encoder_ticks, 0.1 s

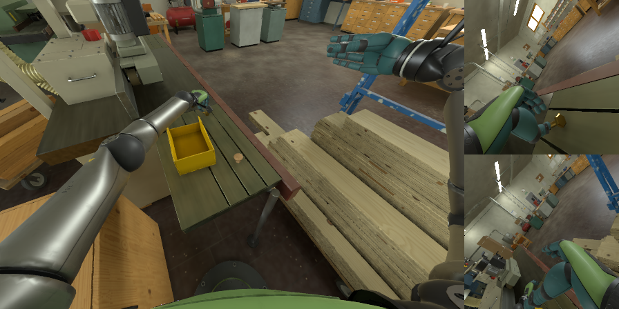R joints 37 59 1 123 65 -60 108, 540 -279 406, 51 85 -11, 84 -52 -11, 96, tips 15 -12 123, 21 106 124, 4 106 125, -13 107 122, -28 104 102. L joints 76 6 -76 26 64 -22 -4, 869 88 48, 44 2 -90, -81 44 -39, 25, tips 15 -27 124, 21 -67 125, 4 -67 125, -12 -67 122, -28 -69 109. Camera 127 -6 517, 64 -5 -76, -8 -100 0
2472,2723,2063,3446,2788,1365,3275,96,15,-12,123,21,106,124,4,106,125,-13,107,122,-28,104,102,2914,2111,1182,2349,2773,1797,2007,25,15,-27,124,21,-67,125,4,-67,125,-12,-67,122,-28,-69,109

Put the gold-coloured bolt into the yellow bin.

2472,2723,2063,3446,2788,1365,3275,96,15,-12,123,21,106,124,4,106,125,-13,107,122,-28,104,102,2907,2103,1187,2333,2782,1807,1989,27,15,-26,124,21,-67,125,4,-68,125,-12,-67,122,-28,-70,109
